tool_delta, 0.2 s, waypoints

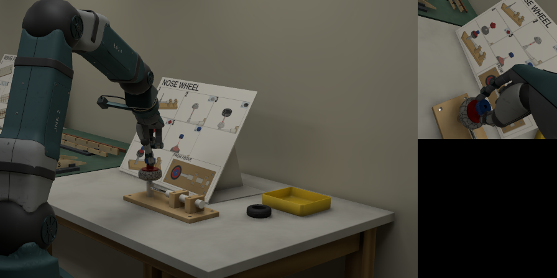R -137 357 1640, 0 100 0, 32 0 95, 4, tips 3 33 124, 26 59 126, 7 45 70. Base. Camera 1314, 0 18 98, 100 -2 0

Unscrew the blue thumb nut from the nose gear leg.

R499501501500500499504t497497500i504504500m500500499 B500500500
